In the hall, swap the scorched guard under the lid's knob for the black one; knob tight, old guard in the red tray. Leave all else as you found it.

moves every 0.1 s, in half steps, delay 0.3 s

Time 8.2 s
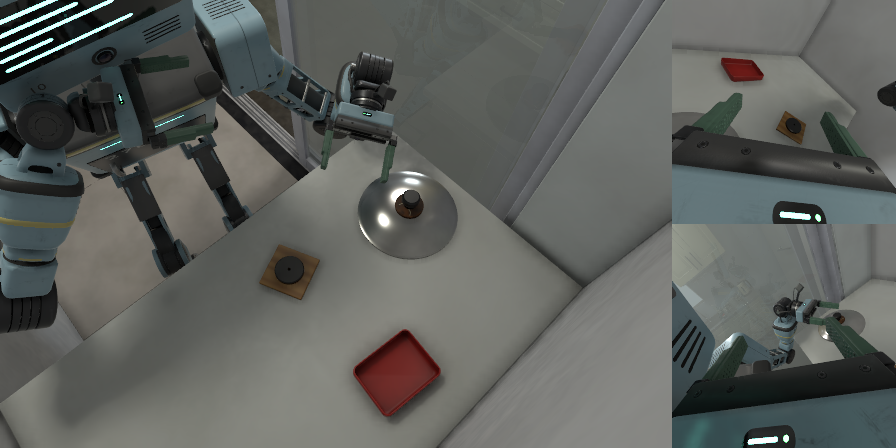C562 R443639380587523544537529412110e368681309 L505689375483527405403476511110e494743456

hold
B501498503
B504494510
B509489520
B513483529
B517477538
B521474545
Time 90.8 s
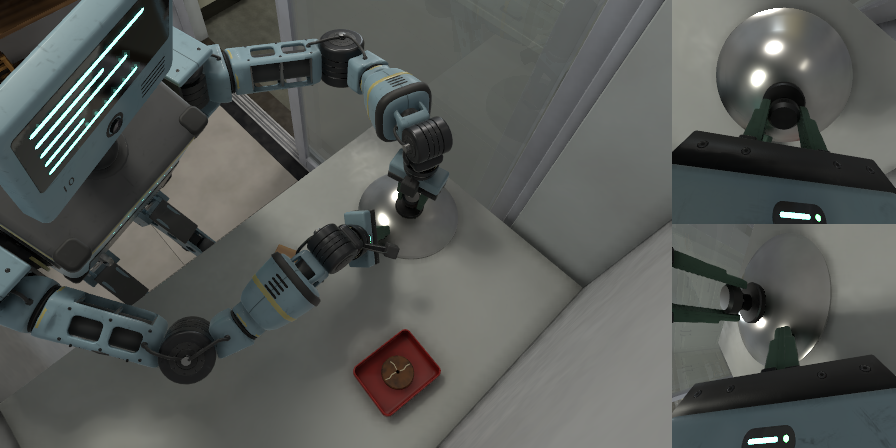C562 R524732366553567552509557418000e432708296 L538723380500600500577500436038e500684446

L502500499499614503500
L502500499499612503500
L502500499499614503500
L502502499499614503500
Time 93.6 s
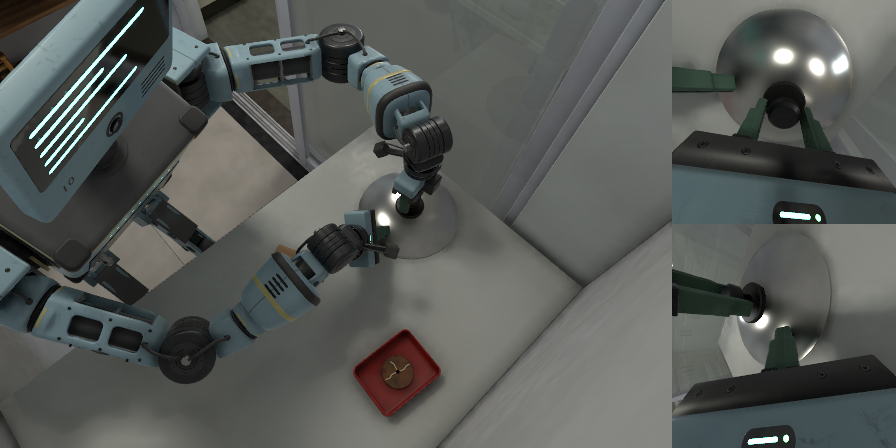C562 R524732366553567552509557418000e432708296 L538723380501600500563500578047e500681447

L502502499500384500500
L503502501502386499500
L500502500502386499500
L500502500500386500500e500498500
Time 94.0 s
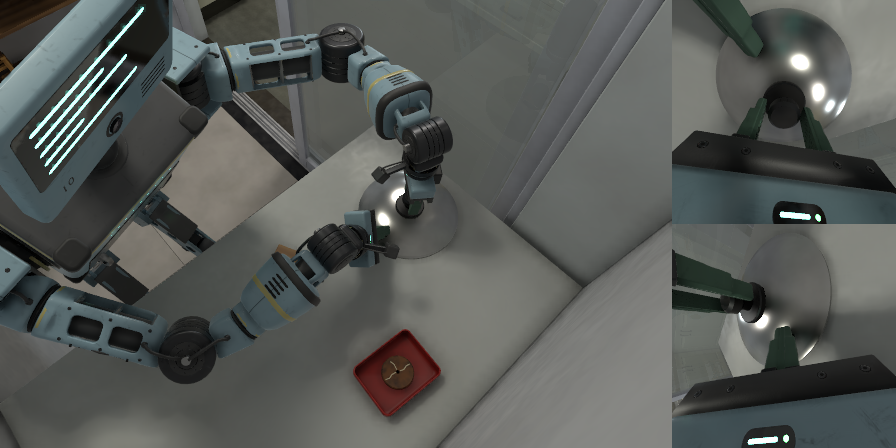C562 R524732366553567552509557418000e432708296 L538723380500600500492500600048e500681447

L502502499500386500500
L503500501500386500500
L500502500500386500500
L502500499502386499500
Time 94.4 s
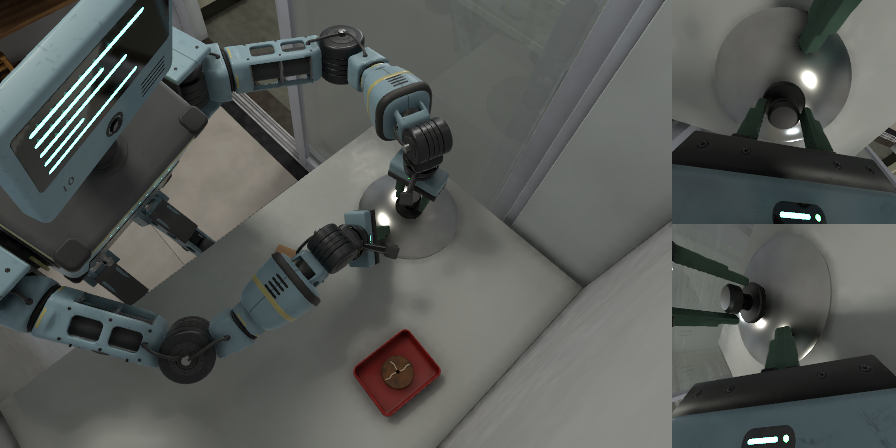C562 R524732366553567552509557418000e431708296 L537723380500600500414500550048e500682446

L502502499503386501500e501498497
L502502499500384500500
L502500499500386500500
L500500500502386499500
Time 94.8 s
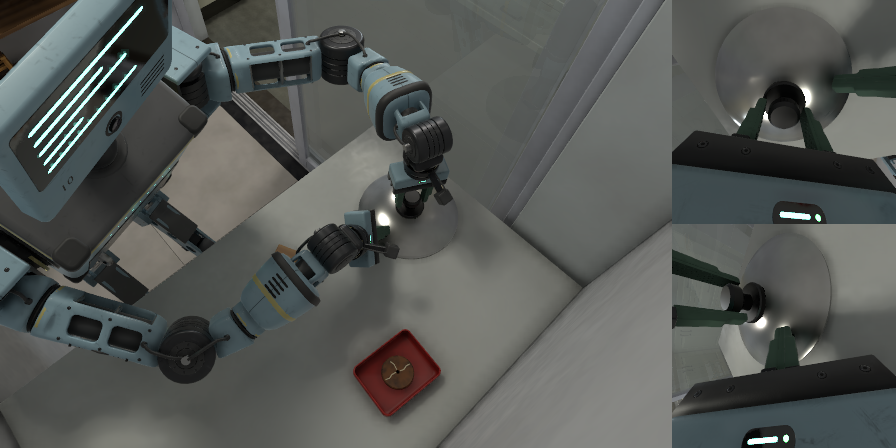C562 R524732366553567552509557418000e431708296 L538723380500600500403500478048e500682446

L500502500502386499500
L502502499500384500500
L503500501500384500500
L503500501502394499500e500496500
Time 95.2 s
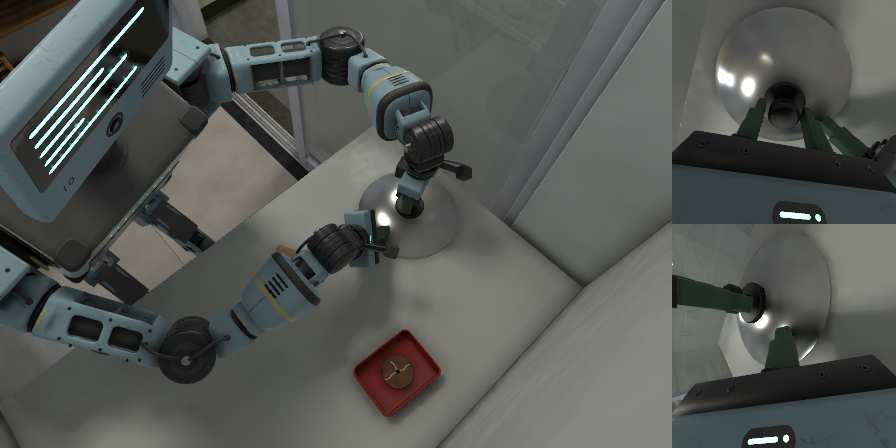C562 R524732366553567552509557418000e432708296 L538723380500600500463500407048e500683446

L500502500502434499500
hold
hold
hold
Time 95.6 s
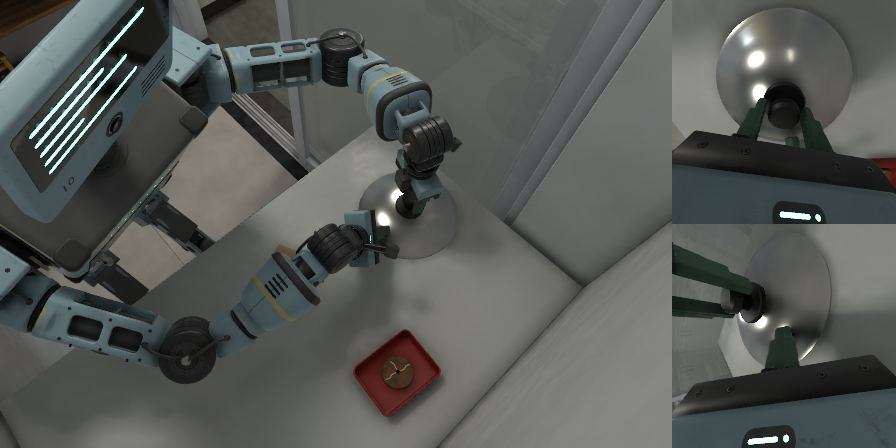C562 R524732366553567552509557418000e432708296 L538723380500600500545500410048e500683446

L502502499501516502472
L503502501501534502500
L502502499498562501500
L503502501498586501500
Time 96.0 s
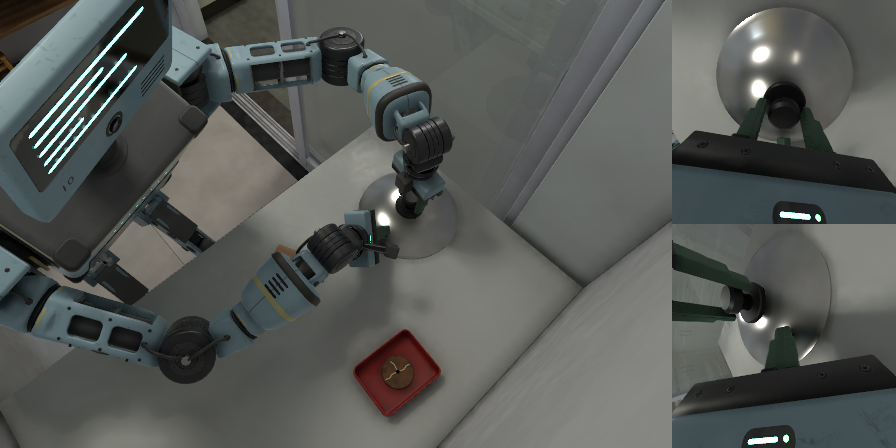C562 R524732366553567552509557418000e431708296 L538723380501600500554500416048e500683446

L503502501498596501500
L502502499498598501500
L502502499498600501500
L502502499496600501500
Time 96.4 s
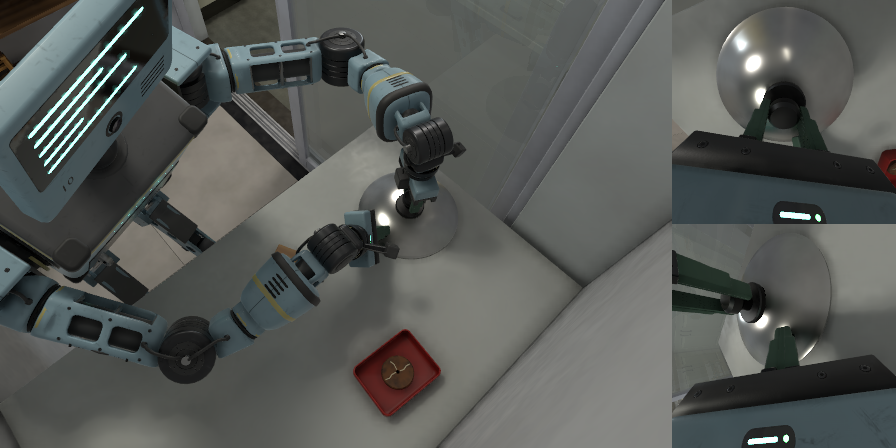C562 R524732366553567552509557418000e431708296 L538723380500600501513501401038e500683446

L502502499496600501500
L502502499497600503500e500492504
L502502499497598503500
L502502499497598503500
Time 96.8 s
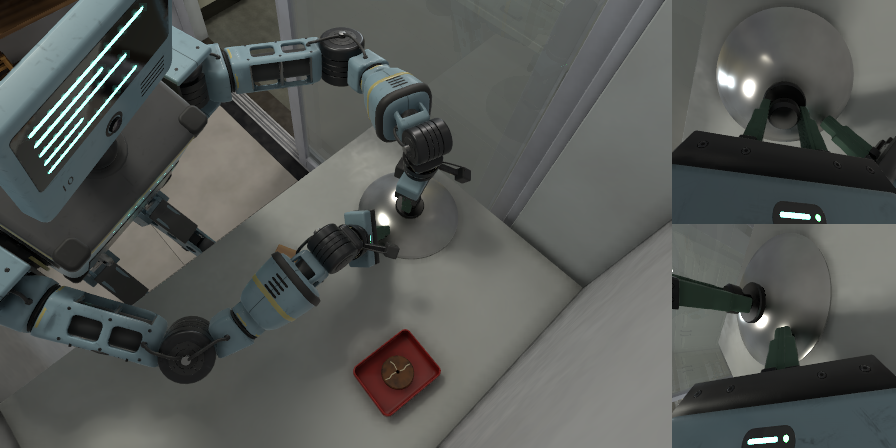C562 R524732366553567552509557418000e431708296 L538723380501600501442501418038e500683446

L502502499497600503500
L502502499498600505500
L503502501498600505500
L503502501500594504500
